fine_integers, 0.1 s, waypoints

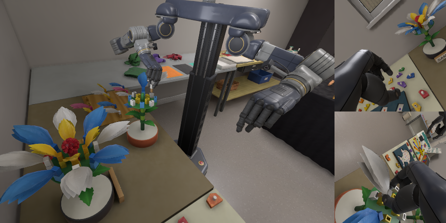R 371 -61 288, 23 6 -97, 5 100 7, 3, tips 16 34 124, 16 59 125, 7 45 63, -10 43 56, -22 42 51. L 523 379 366, 31 -15 -94, -84 41 -35, 19, tips 15 -23 125, 15 -71 126, 7 -44 74, -10 -40 66, -21 -39 59. Base. Camera 925 376 625, -70 -43 -57, -57 82 9
37145,-6053,28837,790,29047,955,276,1601,3442,12356,1566,5923,12526,660,4513,6293,-1007,4262,5591,-2192,4161,5073,52277,37856,36556,-15528,24756,-4433,1925,1540,-2295,12479,1524,-7056,12579,663,-4383,7450,-973,-4050,6574,-2114,-3895,5919,0,0,0

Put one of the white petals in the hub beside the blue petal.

37103,-6011,27644,794,29050,960,0,1501,4142,12156,1666,5123,12226,655,4518,6291,-959,4140,5675,-2153,4161,5068,52274,37761,36587,-15489,24834,-4472,1867,1536,-2306,12479,1519,-7041,12575,660,-4395,7463,-981,-4145,6526,-2086,-3900,5922,-8,10,-1
